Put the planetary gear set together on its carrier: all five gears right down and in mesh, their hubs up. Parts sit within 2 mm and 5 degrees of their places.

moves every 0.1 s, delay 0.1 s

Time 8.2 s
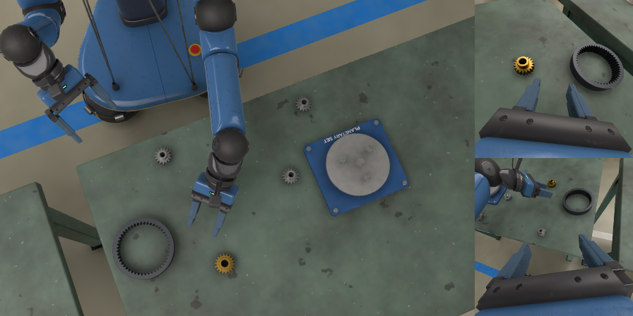C576 R423804341552571452432500427094e381825418 L482838288473567431407500536053e487803408

L491494508500501500500
L482489514500504500500
L474484520500505501500
L468479524500506501500
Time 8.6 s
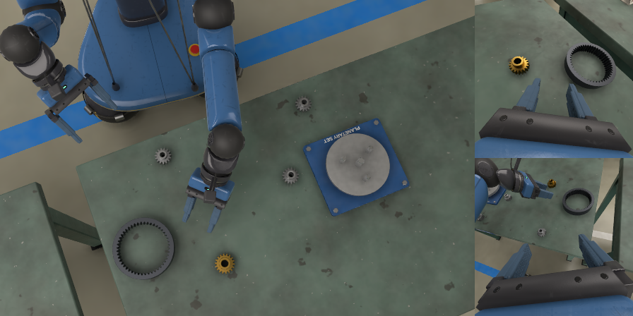C576 R423804341552571452432500427094e381825418 L476835292471567432408500540053e484807412

L464478527500507500500
L463477528501507500500
L463477528501507500500
L466479525500507500500
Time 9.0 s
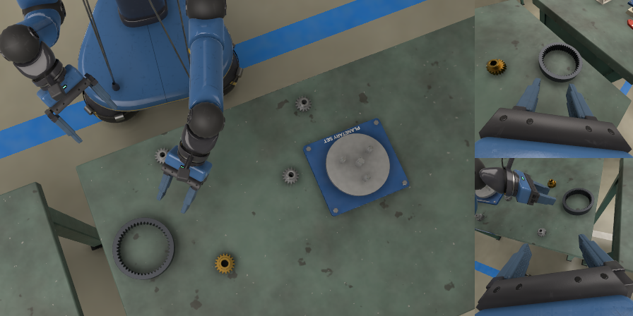C576 R423804341552571452432500427094e381824418 L460825303464567435412500548053e479811418

L471482522500506500500
L479487516500505501500
L487492510
hold
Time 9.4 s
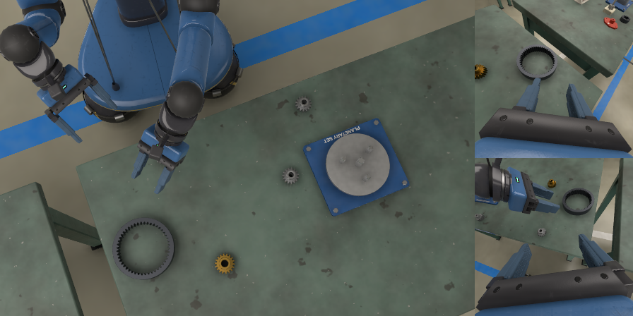C576 R423804341552571452432500427094e381825418 L449818312459567438416500555053e476813421

L499499501
hold
hold
B501499501
B505497505
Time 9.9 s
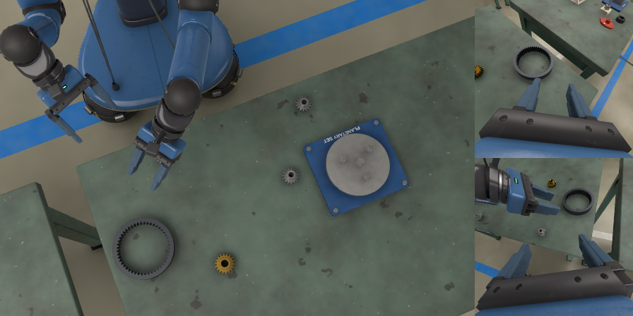C576 R423804341552571452432500427094e381825418 L448818312458567438417499555053e476813421

B511495510
B517492515
L500501497 B522490519
B527487523
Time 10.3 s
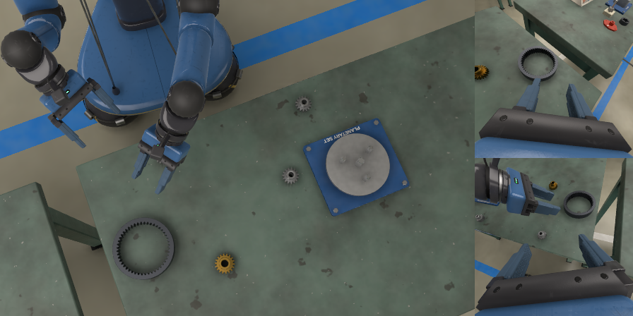C576 R427804335554571453434500425094e382825409 L453817308461567437415499552053e477813416

B531486526
B533485529
B534484530
B535483531
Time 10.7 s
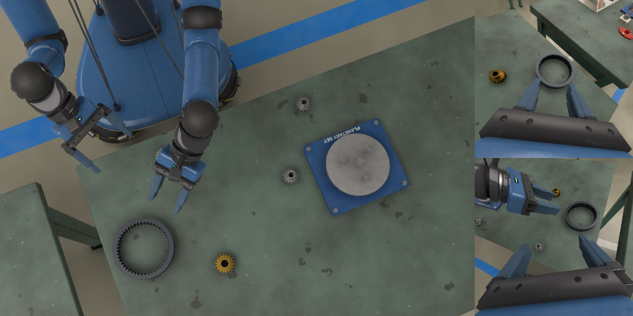C576 R436804321557571458441500419094e386825390 L464817295466567434411499545053e480813405

B536484532
B535484532
B533485529
B531486527
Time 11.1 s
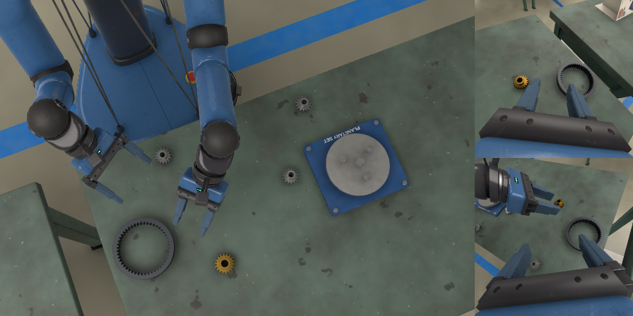C576 R449804306561571464449500414094e391825370 L479818283473567431407499536053e484813394

B527487524
B523489520
B518492516
B512494511
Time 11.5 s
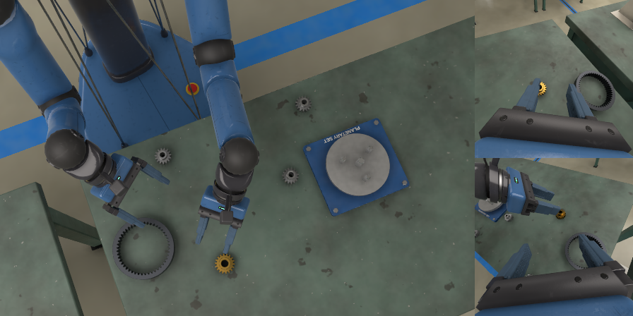C576 R458804296563571468454500411094e395825359 L489818276477567429405499530053e487813388

B506496506
hold
hold
hold
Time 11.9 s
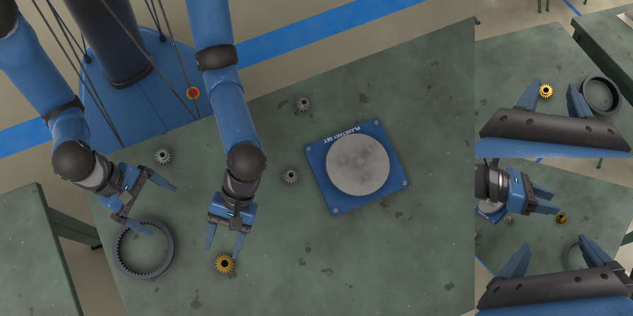C576 R461804293564571469456500410094e397825355 L493818274479567429404499528053e488813385

hold
hold
hold
hold
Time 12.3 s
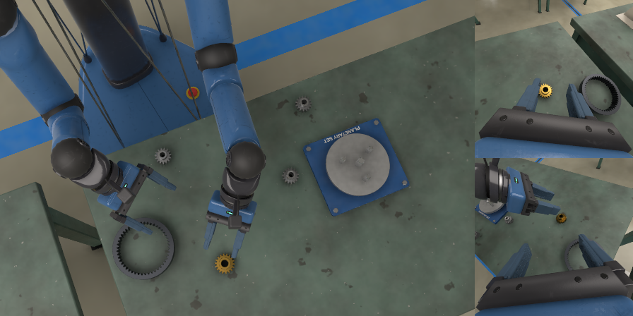C576 R461804294564571469456500410094e397825355 L493818274479567429404499528053e488813385

hold
L500504499
L501511497
L502522494
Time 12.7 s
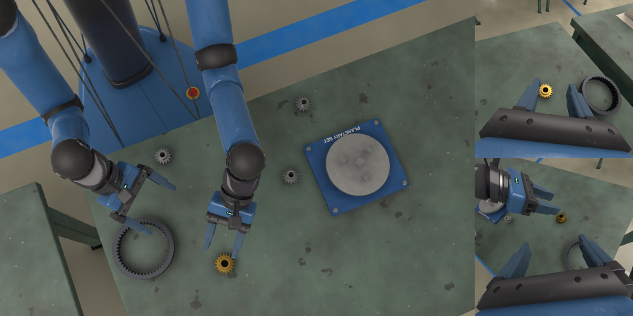C576 R461804294564571469456500410094e397825355 L493819273479567429404499528053e488813386

L503531492500499500500
L504535491
L503533491500499499500
L502524494
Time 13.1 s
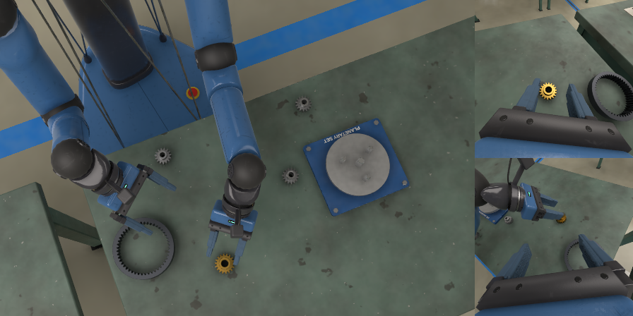C576 R461804294564571469456500410094e397825355 L494832270479567429404499527053e487814386

L501514496
L501506498
L500502500
hold
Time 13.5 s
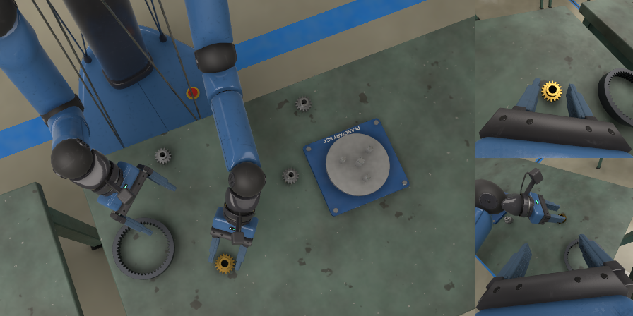C576 R461804294564571469456500410094e397825355 L495838268480567428404500527053e487814386

hold
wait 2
L500503498500500500488
L499507495
L498509494
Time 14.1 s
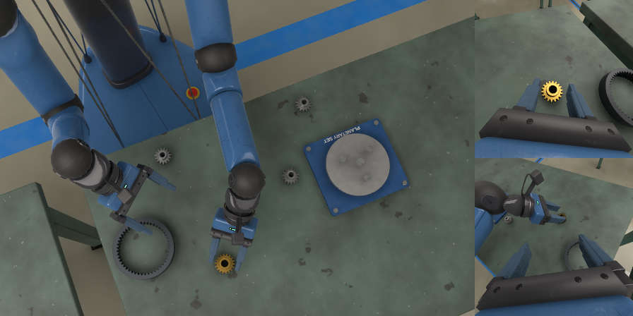C576 R461804294564571469456500410094e397825355 L495840267480567428404500527053e487813386

L498508495
L499505497
hold
hold
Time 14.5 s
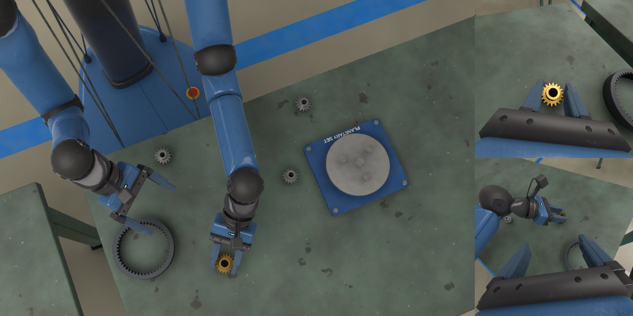C576 R461804294564571469456500410094e397825355 L494842265480567428404500527041e487813385

L500500501500500500460
hold
hold
hold
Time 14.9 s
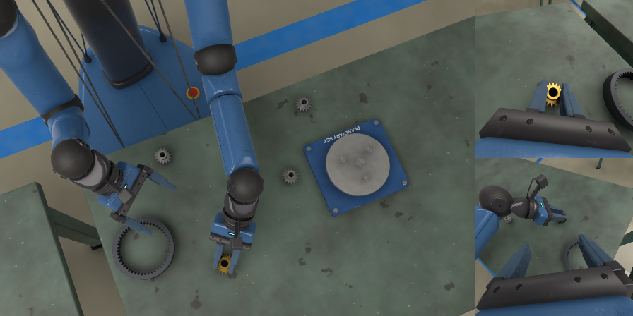C576 R461804294564571469456500410094e397825355 L494842266480567428404500527027e487813385

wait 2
L500493500
L501485501
L507472504499499500500
L514465510499497500500
L527472520500495500500
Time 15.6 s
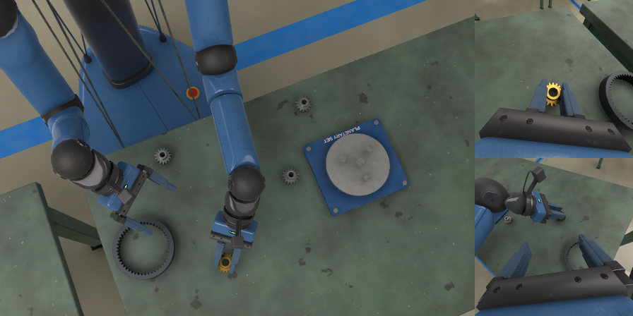C576 R461804293564571469456500410094e397825355 L496834267481567428403500526027e488813385

L539483528500493500500
L545490532500492500500
L546493533500492500500
L546493533500491500500
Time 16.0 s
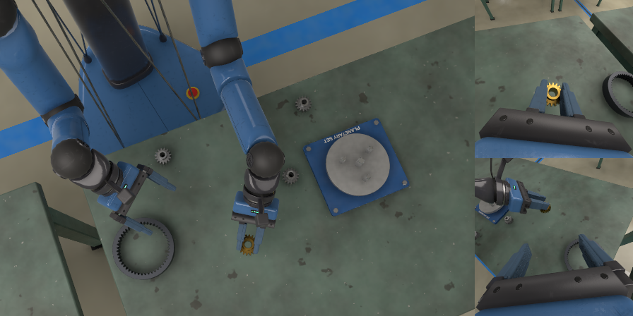C576 R461804294564571469456500410094e397825355 L513827279489567427401500515027e492817393

L546493532500491500500
L546493532500491500500
L546493533500490500500
L546494534500490500500
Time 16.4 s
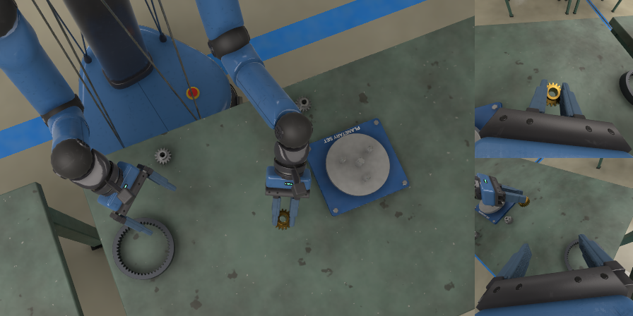C576 R461804294564571469456500410094e397825355 L530825292497567426400500504027e495818399

L546493533500490500500
L545493533500490500500
L545493533500489500500
L546493533500489499500
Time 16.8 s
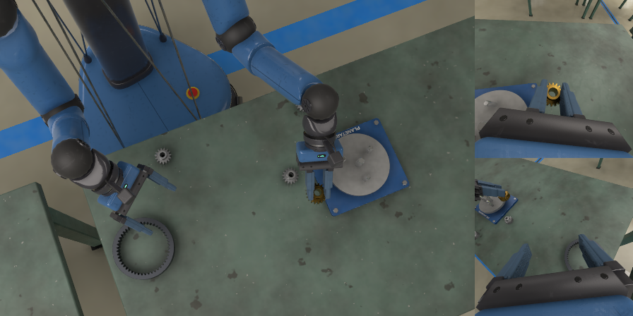C576 R461804294564571469456500410094e397825355 L552822309510567426401499487027e501820406

L546493533500490499500
L542494530500491500500
L536497527500491500500
L523503517500494500500
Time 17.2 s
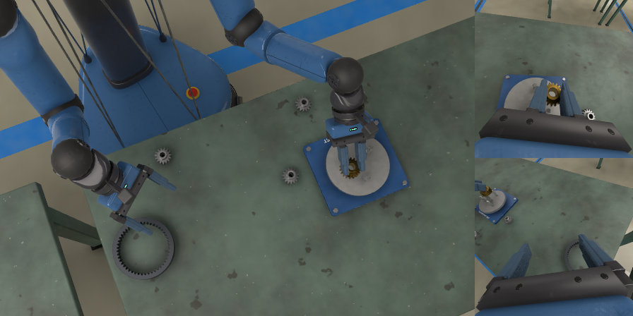C576 R461804294564571469456500410094e397825355 L571819323521567429404500472027e506819409

L510508507
L502507502
hold
hold
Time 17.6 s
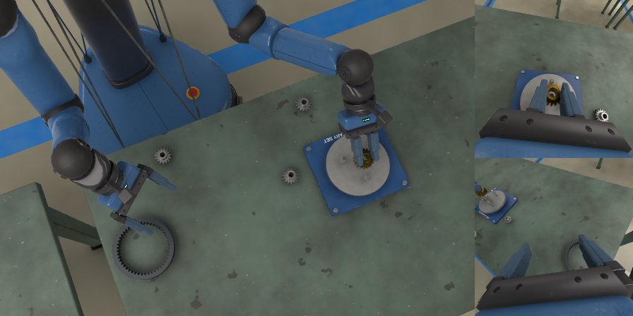C576 R461804294564571469456500410094e397825355 L576822327523567429405500468027e505819411

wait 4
L499498500
hold
hold
L500499501
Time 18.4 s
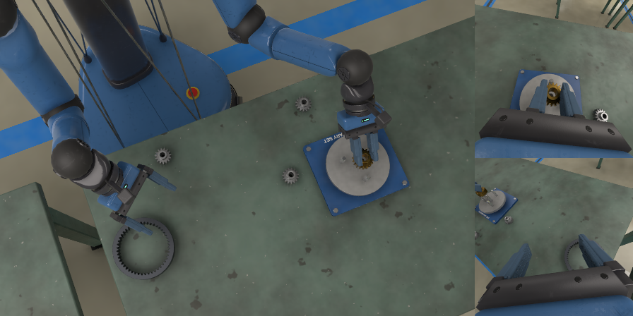C576 R461804294564571469456500410094e397825355 L576822327523567429405500469027e505819410

hold
L500502501
L500506500
L501510500
L500511501500499500500
L500511501
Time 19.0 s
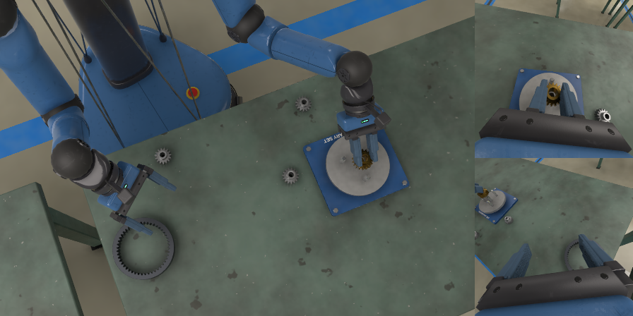C576 R461804294564571469456500410094e397825355 L576825327523567429405500468027e504820412

L500512500
L500512500
L500512501
L500511501
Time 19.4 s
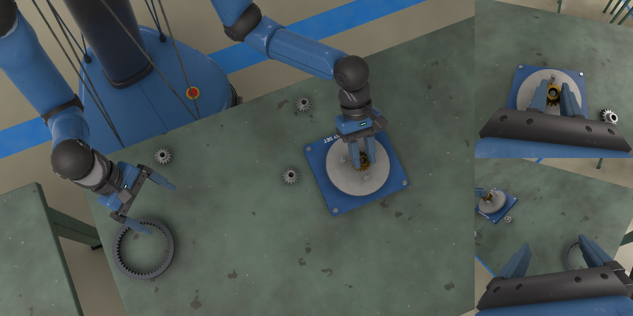C576 R461804294564571469456500410094e397825355 L576831327524567430405500468027e502821413

L500509501
L500506500
L500502500
hold
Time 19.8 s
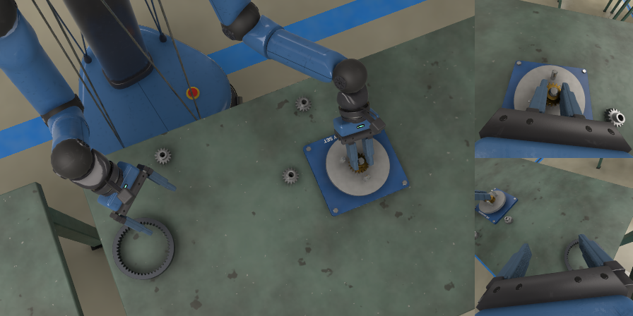C576 R461804294564571469456500410094e397824355 L576834327524567430405500468027e502821413

hold
L500501500500500500510
L500501500500500500509
hold
hold
